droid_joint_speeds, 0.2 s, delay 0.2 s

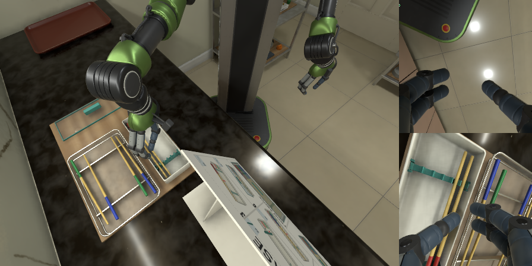R joints 15 11 81 4 -107 7, 550 -343 283, 40 -13 -91, 84 -35 42, 12, tips 0 -15 146, 12 14 147, -12 14 147. L joints -12 -29 85 -34 -82 -46, 173 264 109, 0 1 -100, -34 94 0, 40, tips 0 29 146, 12 -28 147, -12 -28 147. Torso joints 807. Base. Camera 780 -157 773, -50 -7 -86, -3 100 -6

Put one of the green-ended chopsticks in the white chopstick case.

[0.06, 0.25, -0.33, -0.79, 0.34, -2.09, 0.91, 0.000, 0.000, 0.000, 0.000, 0.000, 0.000, 0.000, 0.000, 0.000, 0.00, 0.00, 0.00, 0.00, 0.00, 0.00, 0.68, 0.000, 0.000, 0.000, 0.000, 0.000, 0.000, 0.000, 0.000, 0.000, 0.000, 0.000, 0.000, 0.00]
